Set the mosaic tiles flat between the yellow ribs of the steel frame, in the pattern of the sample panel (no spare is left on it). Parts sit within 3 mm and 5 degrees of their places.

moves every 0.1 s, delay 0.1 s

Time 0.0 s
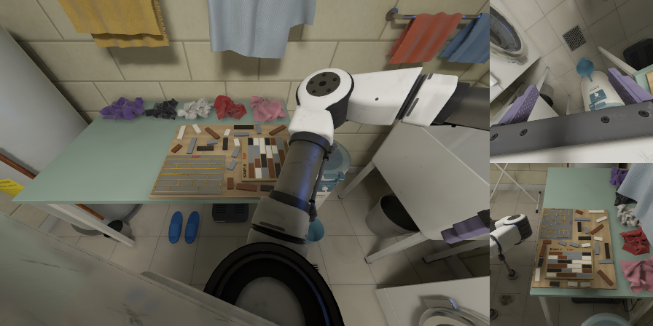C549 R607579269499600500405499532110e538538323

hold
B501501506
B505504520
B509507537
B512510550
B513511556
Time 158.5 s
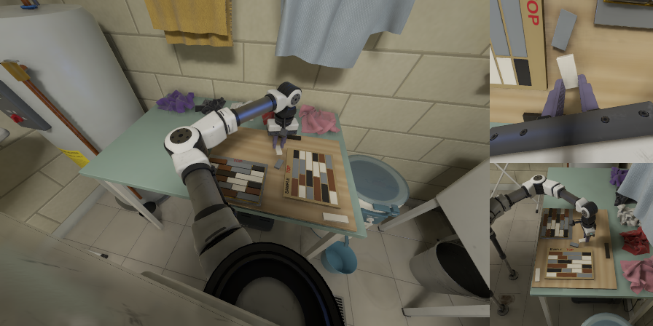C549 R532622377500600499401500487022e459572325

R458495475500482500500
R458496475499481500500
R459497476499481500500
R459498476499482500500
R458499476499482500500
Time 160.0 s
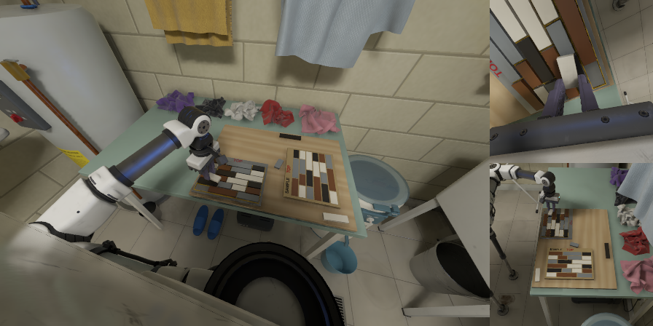C549 R466620338501600500459501409022e417574266

R473505485500485500500
R485503491500491501500
hold
R500500500
hold
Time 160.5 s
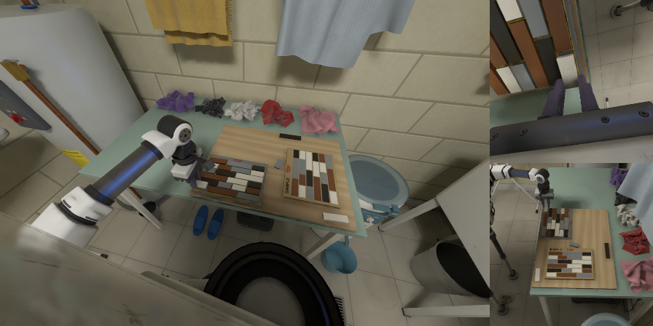C549 R457622333500600500477500403022e415575254

R500501500
R500504500
R500508500
R500509500
R500509500
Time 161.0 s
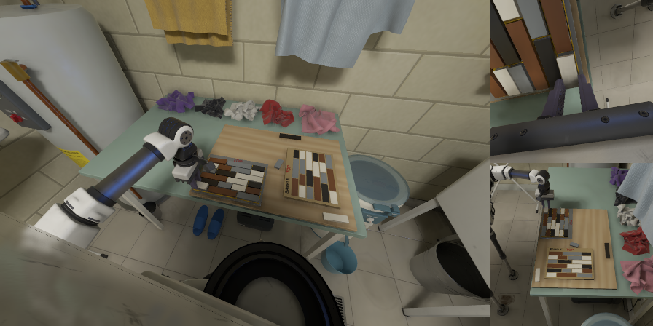C549 R457625333500600500476500403022e415577253

R500506500
R500504500500500499510
hold
hold
hold
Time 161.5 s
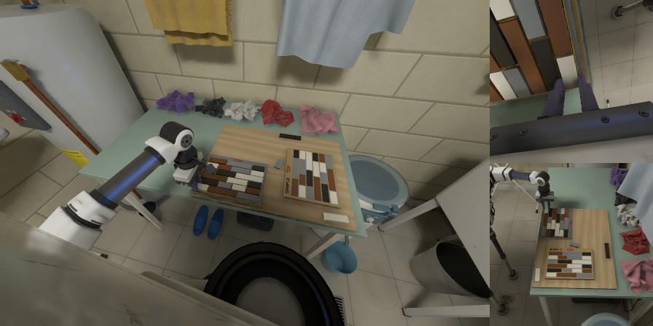C549 R457627333501600500476500403027e415578253

hold
hold
R500490500
R501480500500500500540
R505470501500500500540
R509464501500500500540e502466505
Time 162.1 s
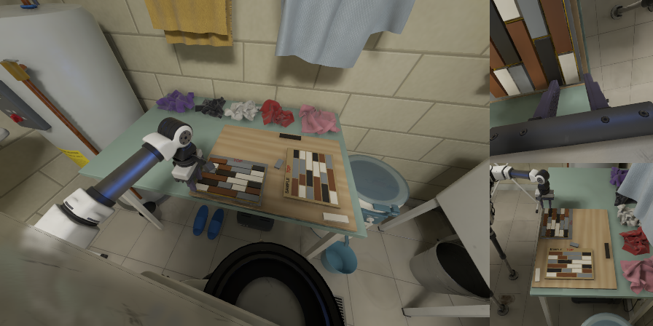C549 R457623333501600500476500403046e415576253

R513466502500500500540e503465507
R516472502500500500535e504476511
R517480503
R516484503
R517488503
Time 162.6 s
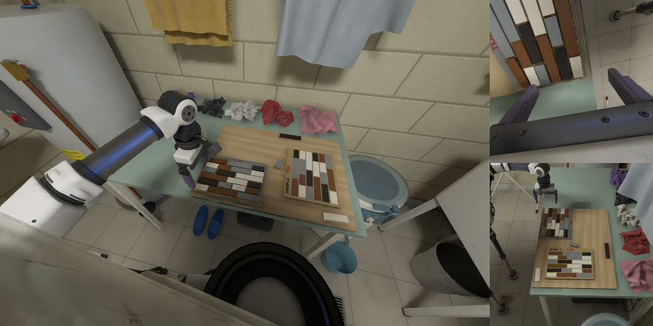C549 R465606334501600500476500403110e417561260

R517491502500500500500
R517494503
R517495503
R517497502
R516498502
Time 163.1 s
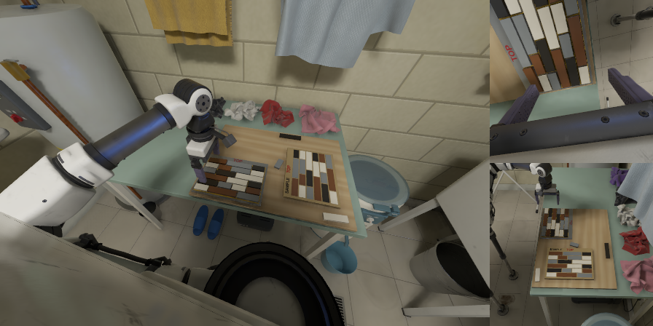C549 R473602335500600500476500403110e419558265

R516499503
R517500503
R517501502
R517501502
R517500503
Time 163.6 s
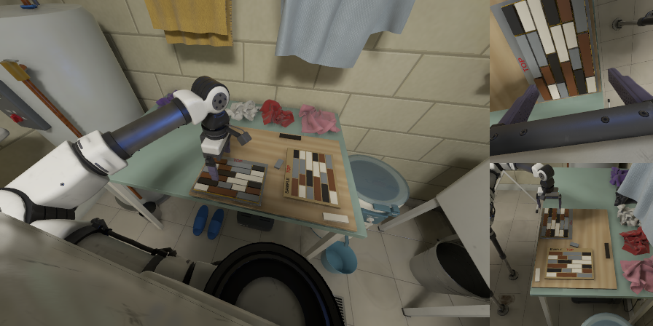C549 R483601337500600500476500403110e421555273

R517500503
R517500502
R516499502
R516496503
R517493503
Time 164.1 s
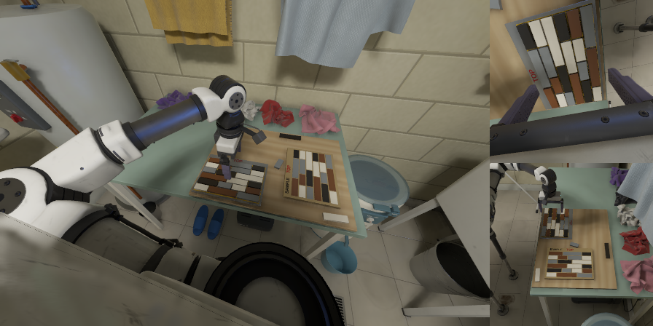C549 R491601338500600500476500403110e424554279

R517492503
R516491502
R514492502
R511494501
R506497501
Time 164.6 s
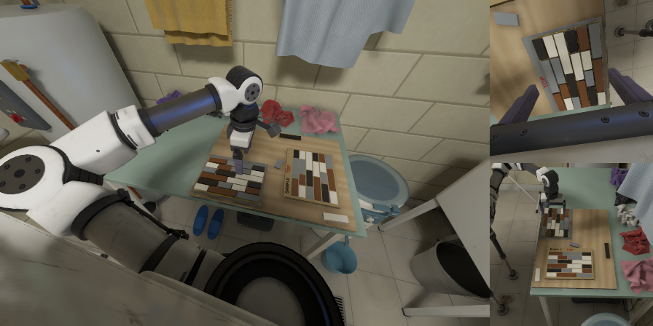C549 R501597339500600500477500403110e429549287

hold
R500500500
hold
R499501501500500500460
R493510508500500500460
R487520515500500500460
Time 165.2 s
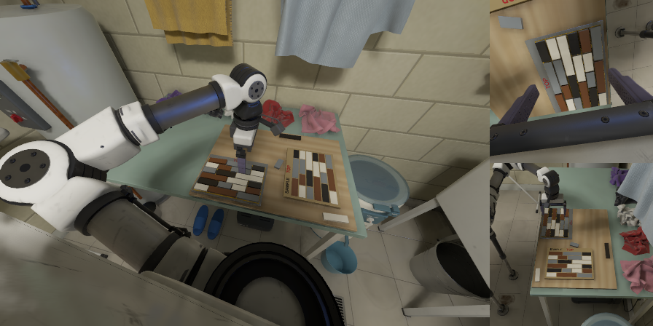C549 R500598341500600500476500403110e429550288

R481529523
R478535528500500500460
R477538530500500500460
R477538530500500500460
R480532526501500500460
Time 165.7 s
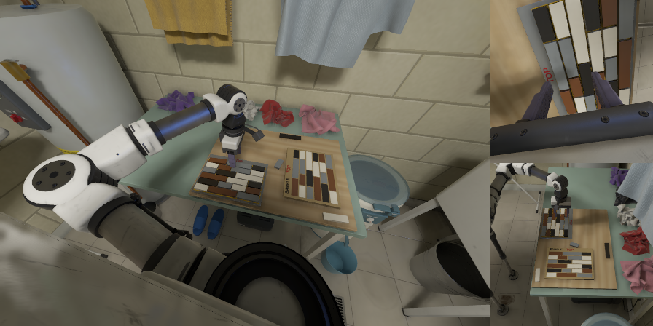C549 R489616355501600499477499403047e427561290

R484524519501501501461
R491513510
R498505504
R500502501
R500504500
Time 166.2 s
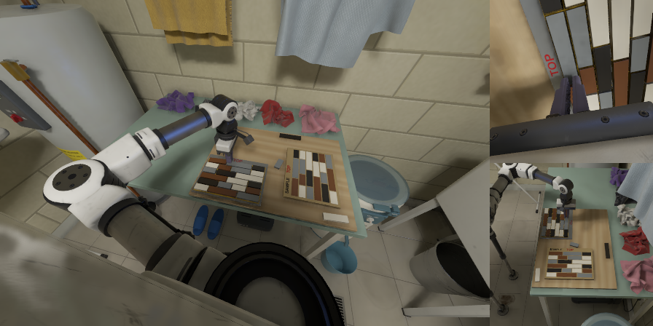C549 R485623361500600499476499403006e427565292

R500507500
R500508500
R500506500
R499504500
R498502500
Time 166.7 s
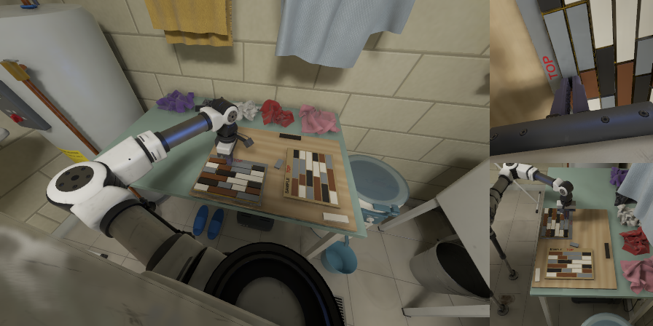C549 R485627361500600499476499403006e427566292

R497500501
R497499501
R498500501
R498500500
R498499500
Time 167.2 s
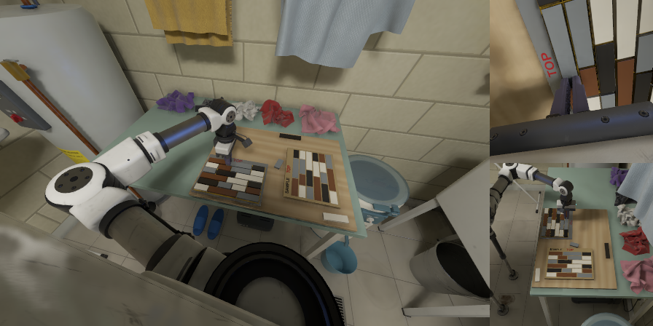C549 R483627361500600499476499403006e427567291

R500493500
R500487500500499500527
R490490503
R477496506
R472500507
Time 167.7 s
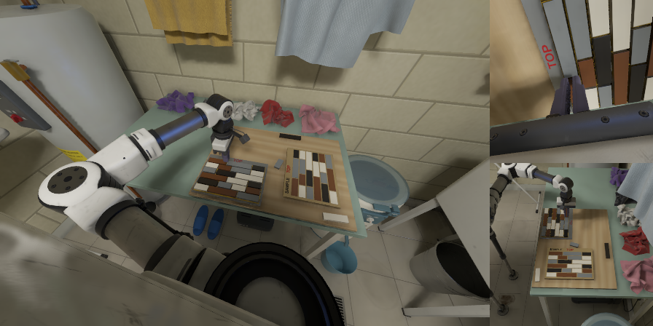C549 R480623362500600499477500403011e427565290

R474501506
R484500503
hold
hold
hold
R500491501
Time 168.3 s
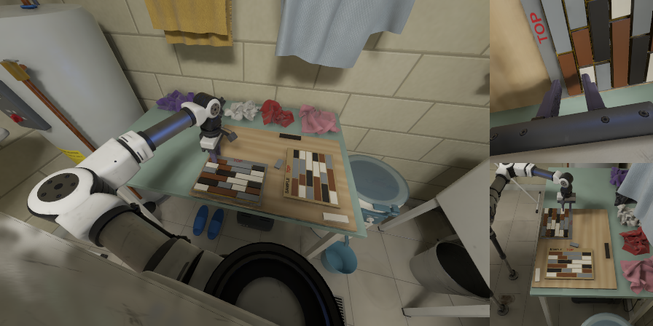C549 R471623364500600499476499403033e425565287

R501480500500500500540
R504470497500500500540
R508465493500500500540
R512468491500500500540
R514476489500500500540
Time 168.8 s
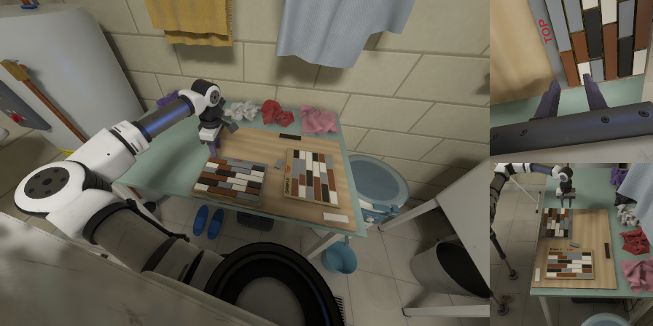C549 R474609362500600500476500403051e426557286

R515483488500500500540
R515488488500500500537
R515492488
R515495487
R515497488
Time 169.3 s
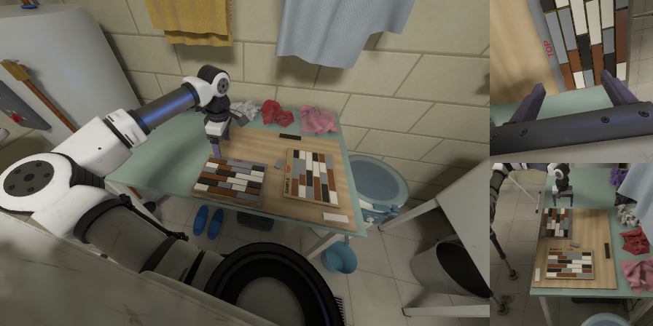C549 R482602355500600500476500403101e426553285

R515498488
R515500488
R515500488
R515500488
R515500488
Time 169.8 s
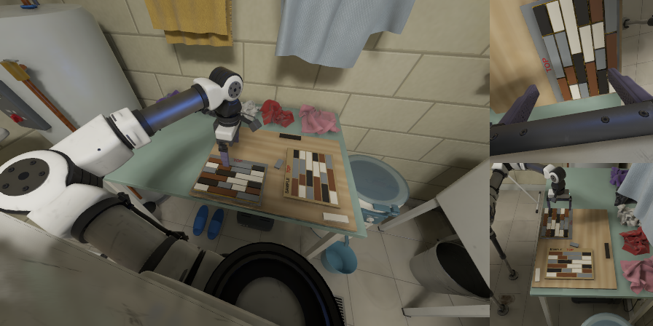C549 R490601349500600500477500403109e427552285

R515498488
R515495488
R515492488
R514491488
R512491490
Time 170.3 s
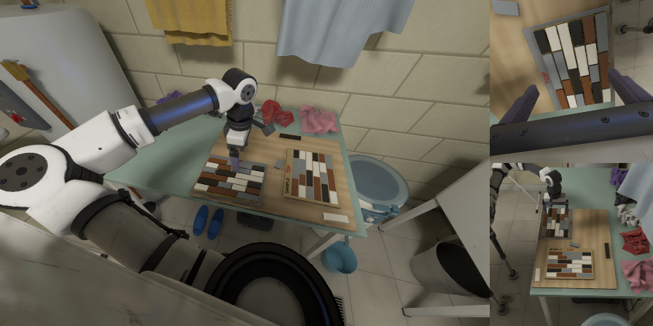C549 R497599343500600500477500403109e428549286

R510493492
hold
R502499499
R500500500
hold
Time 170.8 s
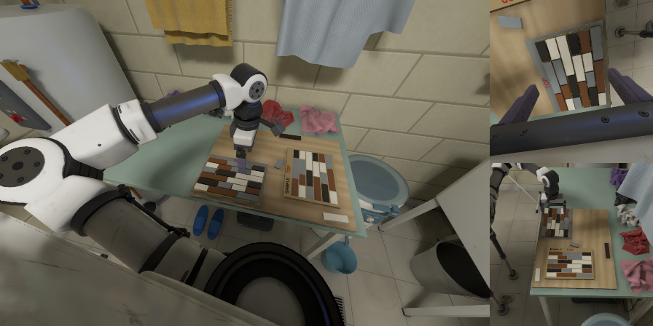C549 R502596339500600500476500403109e429547287

hold
hold
hold
hold
hold
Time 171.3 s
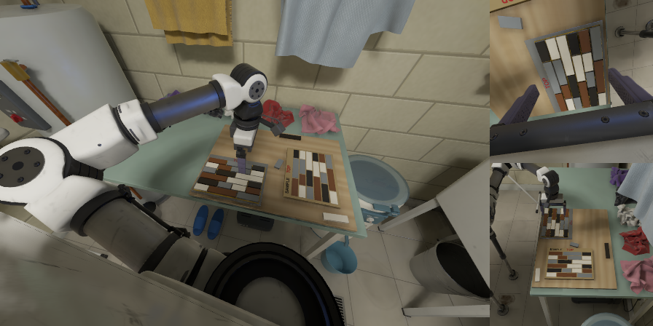C549 R501596339500600500476500403109e429547287

hold
hold
hold
hold
hold
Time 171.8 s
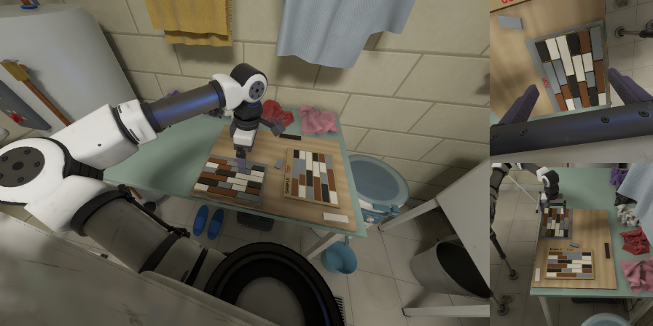C549 R501596339500600500476500403109e429547287

done
